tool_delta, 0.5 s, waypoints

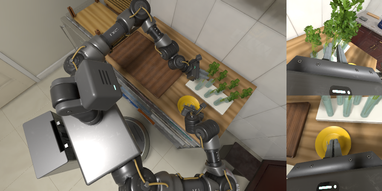R 305 843 252, 30 72 63, 90 0 -43, 3. L 370 731 408, 91 39 -16, -17 0 -98, 16. Base. Camera 919, 0 93 36, 100 0 0

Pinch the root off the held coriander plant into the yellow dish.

R492500507500500500502 L488501506500500500498 B500500500
